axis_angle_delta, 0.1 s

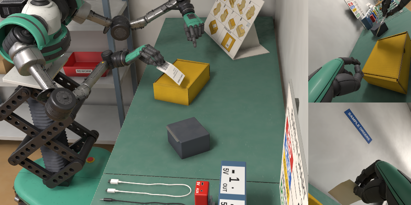R 559 -73 186, 87 -20 -45, 47 3 88, 0, tips 16 41 124, 21 53 125, 4 51 124, -12 50 121, -28 50 109. L 648 213 137, 12 -26 -96, -47 84 -28, 0, tips 33 -78 94, 29 -110 121, 5 -40 64, -10 -38 59, -22 -37 55. Base. Camera 911 -1613 982, -21 82 -53, 98 20 -8

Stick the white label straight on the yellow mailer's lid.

right position: 1.2 4.9 -0.4; rotation: -0.32 -0.05 -0.95 4.7; thumb: 0.0 1.0 -0.3; index: -0.1 -0.7 -0.3; middle: 0.0 -0.7 -0.4; ring: 0.1 -0.1 0.0; little: 0.1 0.0 0.0
left position: 0.5 -1.0 -0.8; rotation: -0.36 -0.06 -0.93 1.9; thumb: 0.0 -0.1 0.1; index: 0.0 0.0 0.0; middle: 0.0 0.0 0.0; ring: 0.0 0.0 0.0; little: 0.0 0.0 0.0
base: 0.0 0.0 0.0
